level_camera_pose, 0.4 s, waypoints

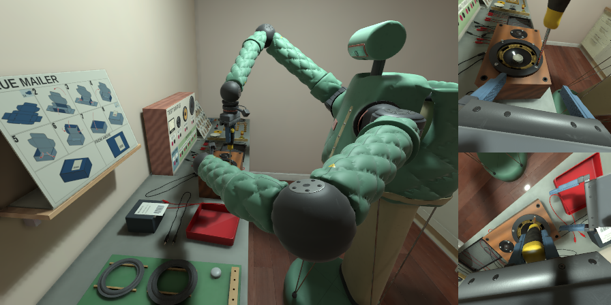R 8 335 937, 0 100 1, -47 1 -88, 29. L -23 459 861, 29 53 80, 94 0 -35, 110. Base. Camera 1443, 0 40 92, 100 -1 0
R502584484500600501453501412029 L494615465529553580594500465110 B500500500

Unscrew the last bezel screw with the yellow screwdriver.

R502586484500600501418501443019
